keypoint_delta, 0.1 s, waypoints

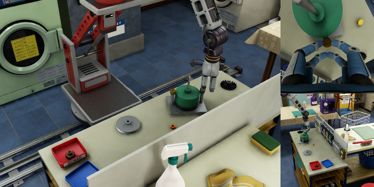R 300 815 1089, 0 100 0, 17 0 99, 19, tips 18 -18 146, 18 18 146, -18 6 142, -18 -6 142. Base. Camera 911, 0 61 79, 100 0 0

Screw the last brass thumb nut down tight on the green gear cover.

R496500492493500518509500481t500516494i500480492m500492496r500508496 B500500500
